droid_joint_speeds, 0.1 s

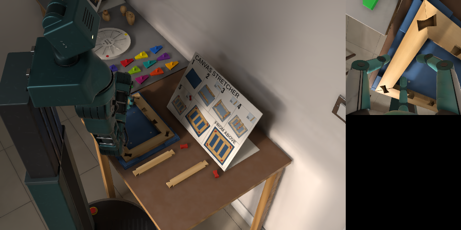R joints -80 9 106 25 -82 144, 103 400 35, 0 2 -100, 49 -87 -2, 68, tips 0 -42 153, 37 21 152, -37 21 153. Torso joints 664. Base. Camera 244 -859 1457, 5 64 -76, 100 -8 0

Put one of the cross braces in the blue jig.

[0.00, 0.00, 0.00, 0.00, 0.00, 0.00, 0.54, 0.000, 0.000, 0.000, 0.000, 0.000, 0.000, 0.000, 0.000, 0.000, 0.100, 0.000, 0.000, 0.00]
